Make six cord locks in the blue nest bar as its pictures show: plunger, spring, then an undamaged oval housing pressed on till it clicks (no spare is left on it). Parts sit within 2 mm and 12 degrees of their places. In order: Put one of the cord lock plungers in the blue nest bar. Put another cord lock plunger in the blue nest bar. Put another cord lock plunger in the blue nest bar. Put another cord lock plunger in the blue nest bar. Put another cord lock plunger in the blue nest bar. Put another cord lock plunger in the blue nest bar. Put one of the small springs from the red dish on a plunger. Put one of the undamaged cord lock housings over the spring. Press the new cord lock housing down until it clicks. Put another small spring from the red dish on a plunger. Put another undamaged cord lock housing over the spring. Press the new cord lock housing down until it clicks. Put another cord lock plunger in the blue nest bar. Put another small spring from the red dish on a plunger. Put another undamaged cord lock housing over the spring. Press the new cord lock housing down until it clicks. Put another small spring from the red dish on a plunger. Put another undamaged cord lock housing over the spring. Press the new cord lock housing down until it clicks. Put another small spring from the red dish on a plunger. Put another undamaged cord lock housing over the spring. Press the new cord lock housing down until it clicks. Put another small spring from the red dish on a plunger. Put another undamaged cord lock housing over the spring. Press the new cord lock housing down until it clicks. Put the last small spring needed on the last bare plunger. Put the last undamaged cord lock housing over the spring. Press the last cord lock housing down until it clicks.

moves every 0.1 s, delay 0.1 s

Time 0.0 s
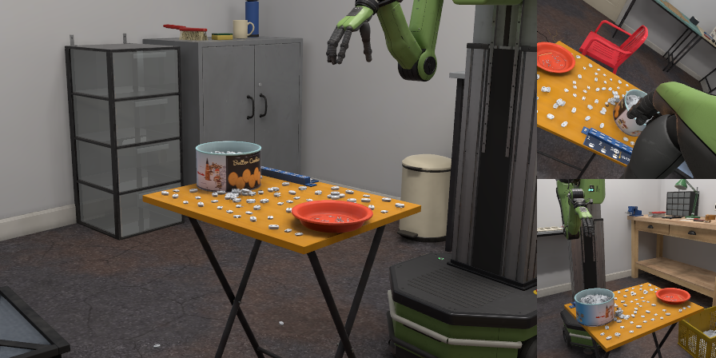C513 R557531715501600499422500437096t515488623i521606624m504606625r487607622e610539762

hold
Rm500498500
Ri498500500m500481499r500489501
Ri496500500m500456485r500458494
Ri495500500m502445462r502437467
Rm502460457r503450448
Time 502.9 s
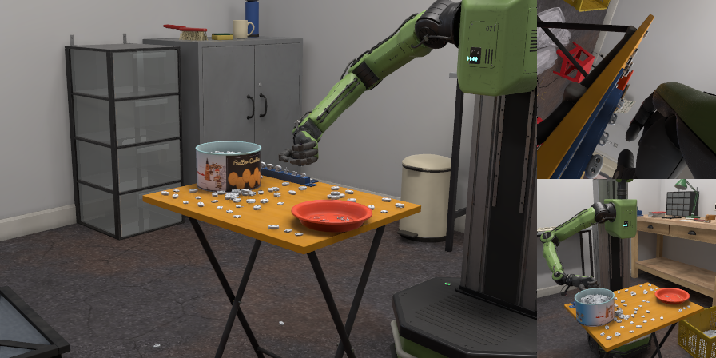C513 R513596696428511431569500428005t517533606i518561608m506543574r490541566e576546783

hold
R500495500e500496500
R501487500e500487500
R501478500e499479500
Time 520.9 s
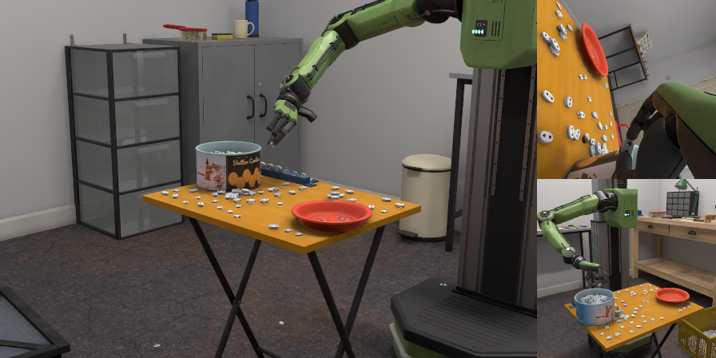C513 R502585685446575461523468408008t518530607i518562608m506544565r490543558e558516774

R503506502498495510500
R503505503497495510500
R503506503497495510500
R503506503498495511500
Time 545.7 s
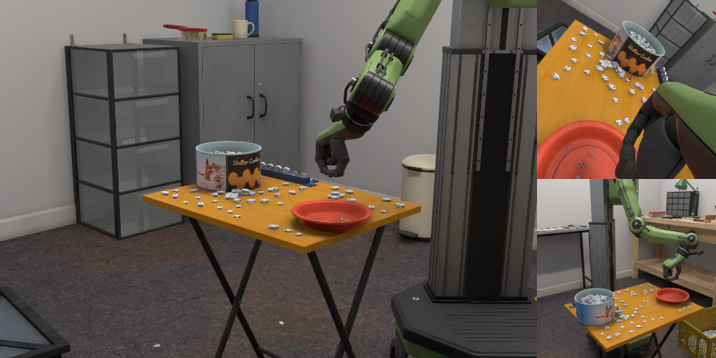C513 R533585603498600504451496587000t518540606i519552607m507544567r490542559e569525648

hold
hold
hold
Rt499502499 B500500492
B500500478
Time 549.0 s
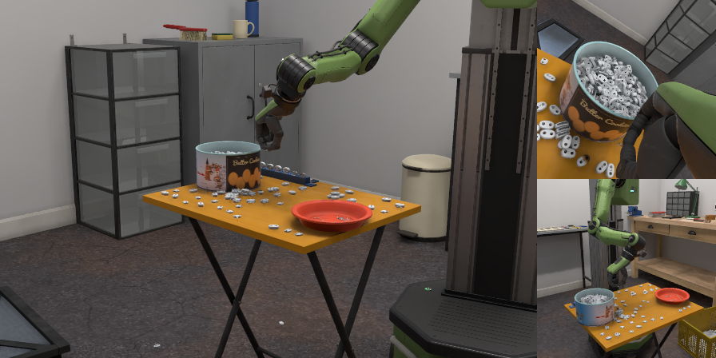C513 R501584663503600497445504583000t517540606i519552608m507544567r490542559e559526702

R496500496499481500500
R496500496499481501500
R497500496500481501500
R497499496500481501500
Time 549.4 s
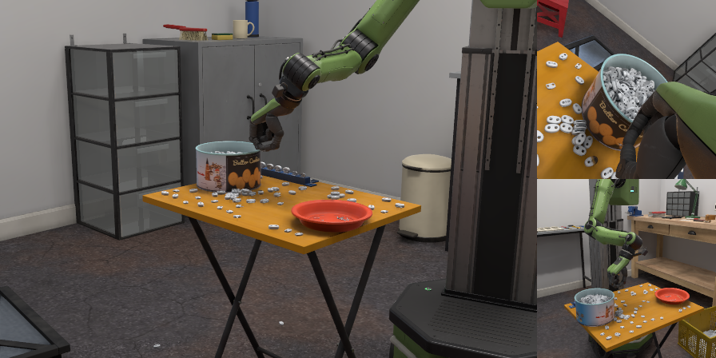C513 R499584661503600497424504565000t517540606i519552608m507544567r490542559e559526707

R497500496500482502500
R497501495500482502500
R498502496501482502500
R498502496501481502500
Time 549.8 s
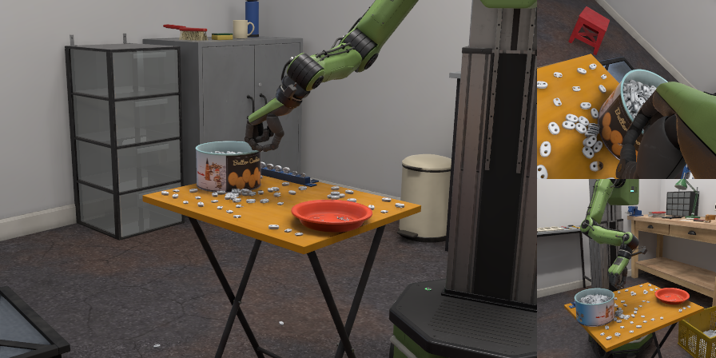C513 R498584659502600498409502542000t517540606i519552608m507544567r490542559e560526713

R498502496501481503500
R498502496501482503500
R498502496501482503500
R498503496501482504500
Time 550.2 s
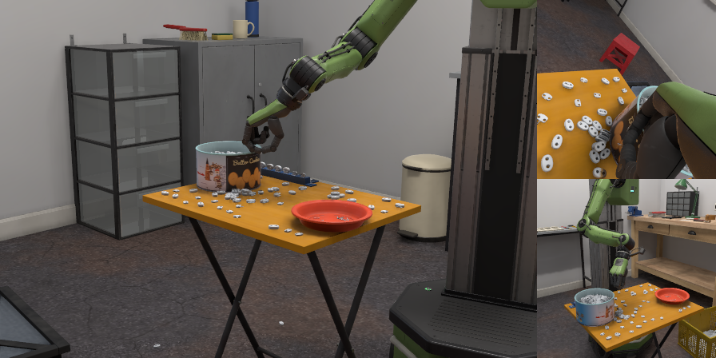C513 R496585658498600500401498516000t517540606i519552608m507544567r490542559e560525718

R499503496501482504500
R500503497501482504500
R499503497502482504500
R499504498502482505500
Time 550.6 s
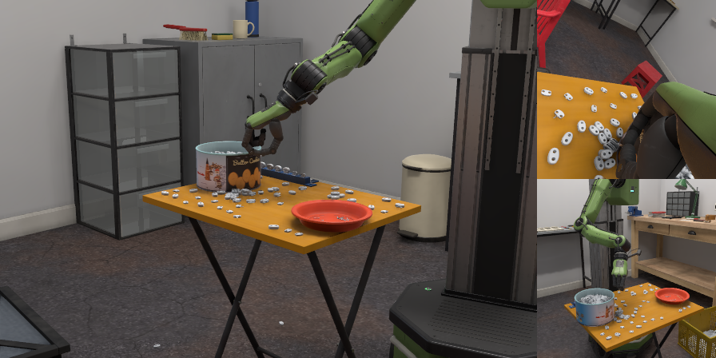C513 R496586656492600501401492489000t517540606i519552608m507544567r490542559e561523722

R500504498501482505500
R501505498501483505500
R500505499502483505500
R500505500502484505500
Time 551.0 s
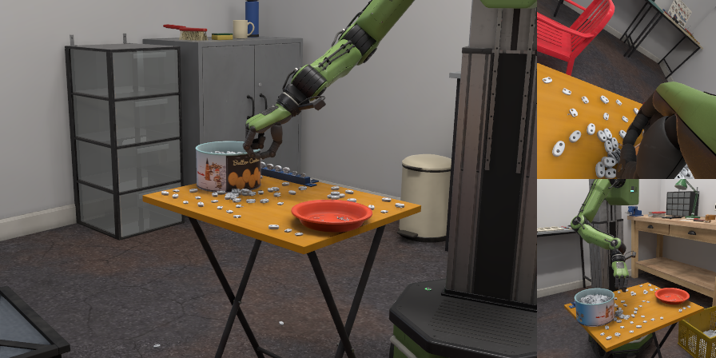C513 R495587655485599501408486463000t517540606i519552608m507544567r490542559e561522726

R500505500502484505500
R501505500501485506500
R501505501501485506500
R501505501501485506500
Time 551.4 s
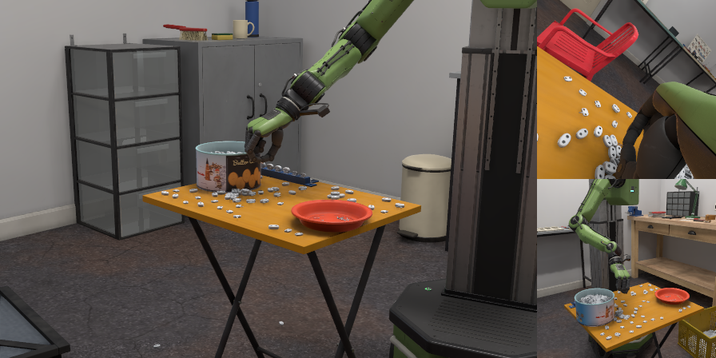C513 R495590655477597499421481442000t517540606i519552608m507544567r490542559e562521729

R502505501502485506500
R502505502502485507500
R502505503501486507500
R503505503501486507500
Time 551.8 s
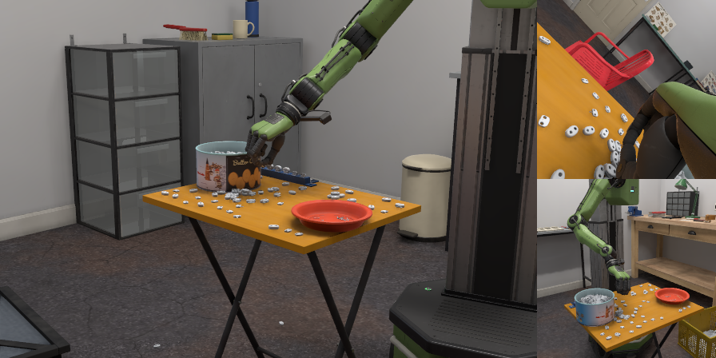C513 R495592656468595496438476425000t517540606i519552608m507544567r490542559e562520731

R504505504501486507500
R503505504501487507500
R503504504501487508500
R504504505501487508500
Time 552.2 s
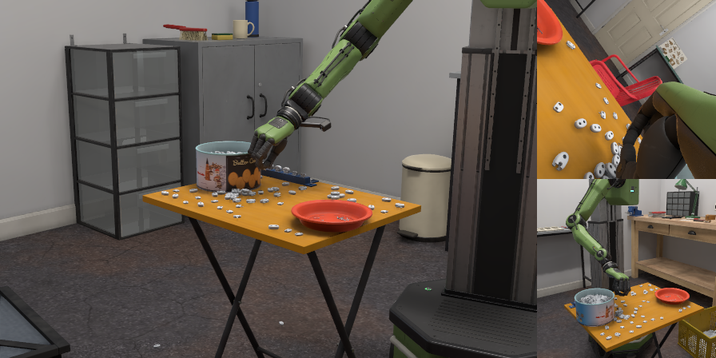C513 R496594657460591490457472414000t517540606i519552608m507544567r490542559e563520734

R505504505500487508500
R504504506500488509500
R504504506501488509500
R505504507501488509500
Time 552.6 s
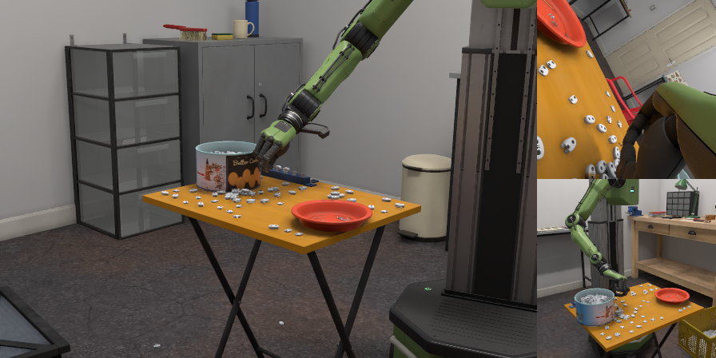C513 R497595659451585483478468408000t517540606i519552608m507544567r490542559e564520735

R505503508500488510500
R505502508500489510500
R506502509500489510500
R506502510500489510500
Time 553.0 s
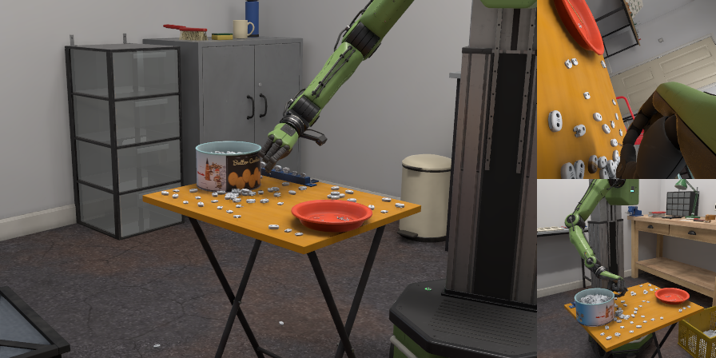C513 R499596662443578474499468405000t517540606i519552608m507544567r490542559e565520736

R506502510500490511500
R506502510500490511500
R507501511499490511500
R507500512499491512500
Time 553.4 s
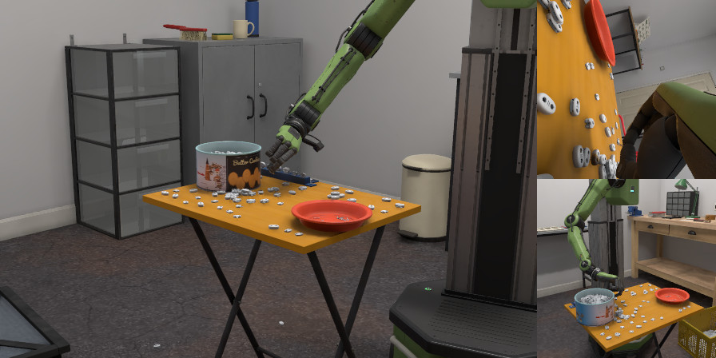C513 R501597665436568465518469407000t517540606i519552608m507544567r490542559e567520737

R507500512499491512500
R508500512499492512500
R508500513499492513500
R508499514499492513500
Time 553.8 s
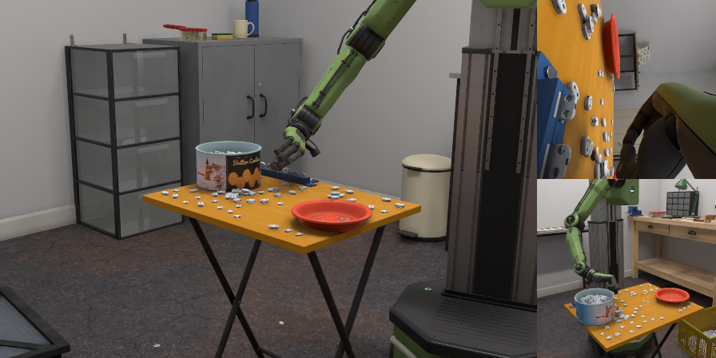C513 R504596670430556455536473411000t517540606i519552608m507544567r490542559e568521738

R508498515499493513500
R509498515499493513500
R510498515498494514500
R510497515498494514500
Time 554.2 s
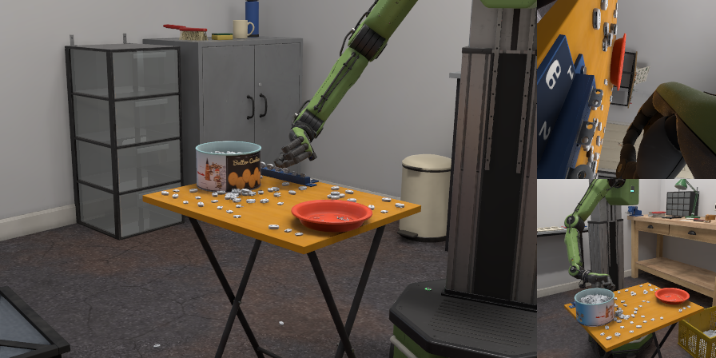C513 R507595676426541446550480416000t517540606i519552608m507544567r490542559e570521739

R510497515498495514500
R510496515498495513500
R510496515498496513500
R510496516498496514500
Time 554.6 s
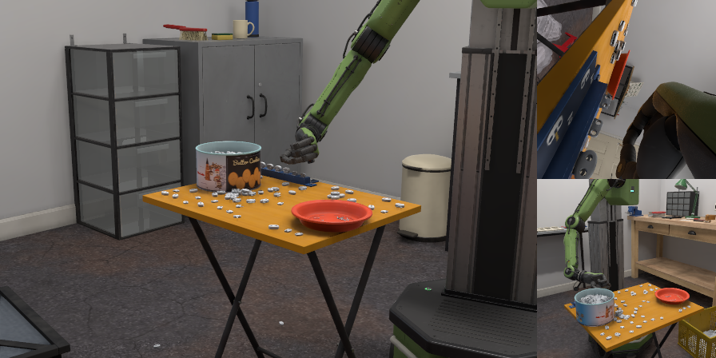C513 R512593682424524439560489421000t517540606i519552608m507544567r490542559e572522739

R510497514499497513500
R509497512499498510500
R507497509499498507500
R505497506499499506500
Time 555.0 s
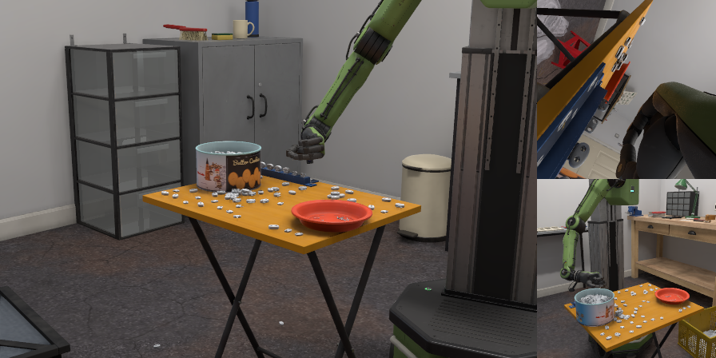C513 R516591688424509435565499424000t517540606i519552608m507544567r490542559e574523739

R503499503
R501500501
hold
hold
R500502500
